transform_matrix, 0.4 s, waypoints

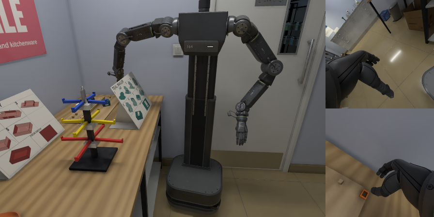R -135 -692 896, 6 -13 -99, -99 -14 -4, 36, tips 13 15 105, 20 63 106, 5 64 105, -8 34 55, -18 33 50. L 170 267 713, 0 0 -100, -100 0 0, 81, tips 13 10 103, 18 -89 104, 3 -90 105, -11 -90 102, -24 -88 86. Base. Camera 1314 106 1386, -88 -25 -39, -27 96 -2
right matrix: 0.132 -0.990 0.057 -0.135 -0.981 -0.138 -0.133 -0.692 0.140 -0.039 -0.989 0.896; gripper: 0.036; thumb: 0.013 0.015 0.105; index: 0.020 0.063 0.106; middle: 0.005 0.064 0.105; ring: -0.008 0.034 0.055; little: -0.018 0.033 0.050
left matrix: 0.000 -1.000 -0.001 0.170 -1.000 0.000 0.000 0.267 0.000 0.001 -1.000 0.713; gripper: 0.081; thumb: 0.013 0.010 0.103; index: 0.018 -0.089 0.104; middle: 0.003 -0.090 0.105; ring: -0.011 -0.090 0.102; little: -0.024 -0.088 0.086
base: 0.000 0.000 0.000

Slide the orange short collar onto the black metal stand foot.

right matrix: 0.142 -0.990 0.020 -0.118 -0.975 -0.143 -0.172 -0.690 0.173 0.004 -0.985 0.890; ring: -0.008 0.034 0.056
left matrix: 0.000 -1.000 0.000 0.171 -1.000 0.000 -0.001 0.267 0.001 0.000 -1.000 0.712
